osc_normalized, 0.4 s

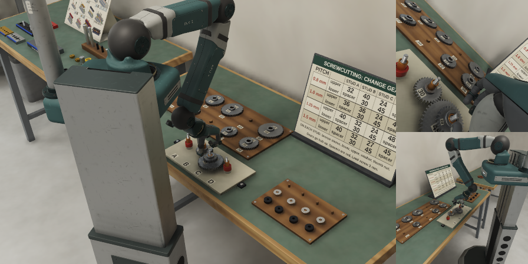R 307 -95 64, 2 1 -100, 90 -43 1, 22, tips 17 21 107, 16 74 107, 6 43 74. Base. Camera -1077 -696 1173, 75 35 -56, 36 -93 -9

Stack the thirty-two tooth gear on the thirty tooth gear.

[0.427, 0.013, 0.075, -0.027, -0.013, 0.171, 0.52, 0.000, 0.000, 0.000, 0.000, 0.000, 0.000, 0.000, 0.000, 0.000, 0.000, 0.000, 0.000]
